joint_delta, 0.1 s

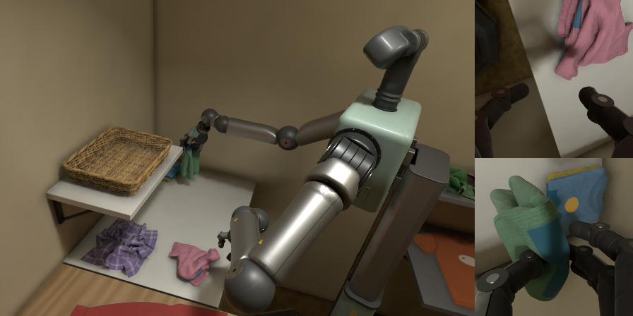R joints 48 -9 -6 43 18 -65 -19, 802 -139 1017, 45 -3 -89, 88 21 43, 4, tips 0 -10 145, 23 24 147, 0 12 148, -23 24 147. L joints 15 67 -61 134 -41 -55 -60, 330 223 955, 35 -11 -93, 93 7 35, 51, tips 0 35 145, 23 -102 129, 0 -33 147, -23 -102 129. Torso joints 934. Base. Camera 2 925 1833, 38 -76 -53, -85 -52 13

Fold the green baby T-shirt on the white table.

R499500500501500499500496t500504499i500500500m500492497r500500500 L500500500500499500501501t500500500i500500500m500499500r500500500 B501500500
